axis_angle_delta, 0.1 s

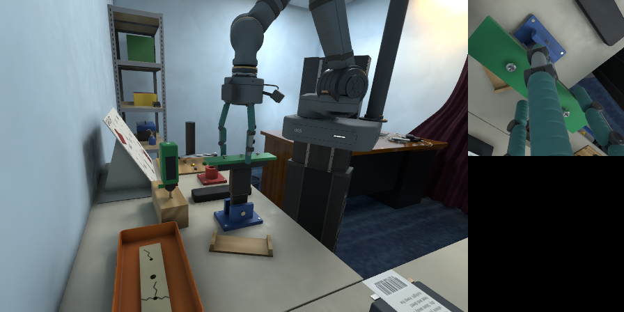R 409 -89 999, 0 1 -100, -51 -86 0, 78. Base. Camera 908 242 1169, -78 -55 -28, -59 81 5

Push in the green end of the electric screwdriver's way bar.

position: 0.1 -0.1 2.4; rotation: -0.02 -0.02 -1.00 3.6; gripper: 8.6
base: 0.0 0.0 0.0
